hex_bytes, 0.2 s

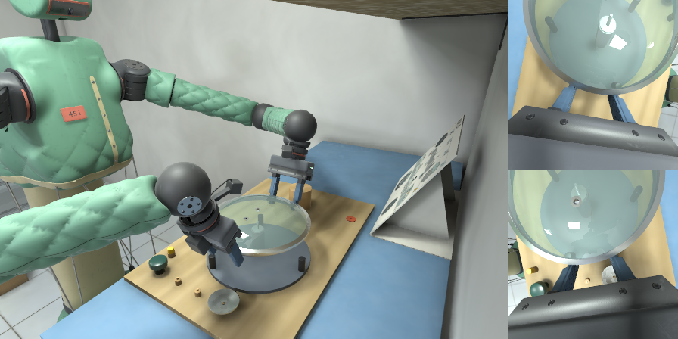R -71 407 511, 23 91 36, 83 1 -56, 57. L 67 405 715, -23 91 -35, -83 0 56, 57. Base. Camera 1325, -1 39 92, 100 3 0

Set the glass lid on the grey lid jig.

7AB8078AF7FB7FC7EF7B47AB8028B98008008007B5800800800
